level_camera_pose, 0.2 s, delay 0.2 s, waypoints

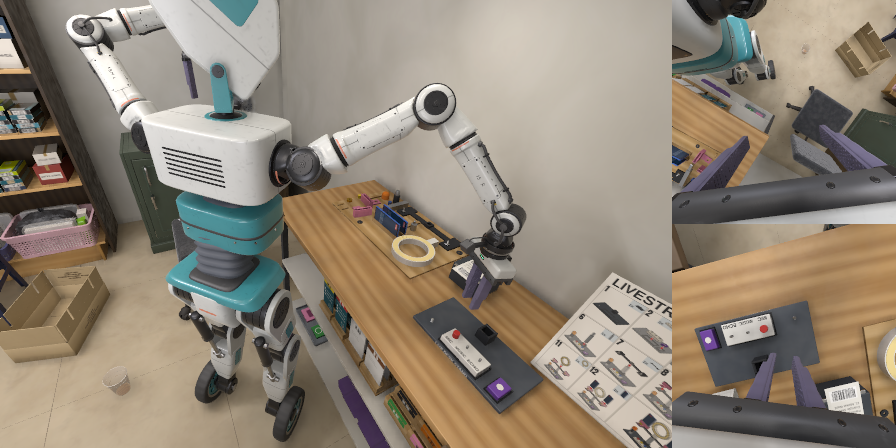R 404 600 559, -1 100 0, -11 0 99, 30. L -431 248 1129, 0 100 0, -93 0 36, 128. Base. Camera 720, 3 56 83, 100 -6 0
R601650390499600500489500599030 L392562532500600500407500536128 B500500500

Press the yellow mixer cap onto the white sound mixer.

R601650390500600500490500600030 B500500538
